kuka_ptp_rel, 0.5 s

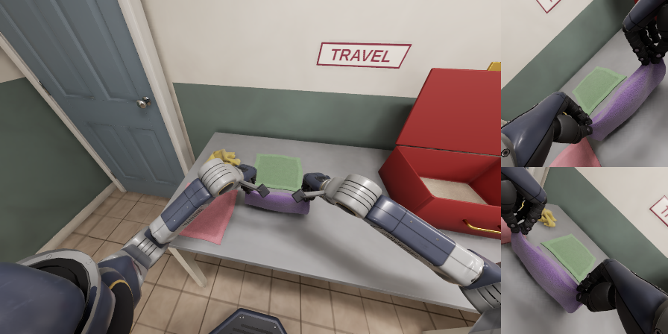R joints 45 67 -81 116 38 -78 49, 495 -98 947, 14 3 -99, 95 26 14, 0, tips 16 39 125, 22 53 126, 2 49 125, -12 47 122, -28 49 110. L joints 34 43 -60 116 22 -92 31, 492 98 942, 14 -3 -99, -97 22 -14, 0, tips 15 -39 125, 22 -53 126, 4 -54 126, -13 -47 122, -28 -49 109. Torso joints 539. Base. Head 12 43. Camera 115 17 1406, 72 15 -68, 20 -98 0

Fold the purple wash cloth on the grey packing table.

R: PTP_REL {A1 2.26, A2 -4.05, A3 -4.95, A4 2.78, A5 -3.24, A6 -0.71, A7 1.41}
L: PTP_REL {A1 3.49, A2 -6.44, A3 -4.80, A4 2.77, A5 -3.87, A6 -0.52, A7 -1.09}
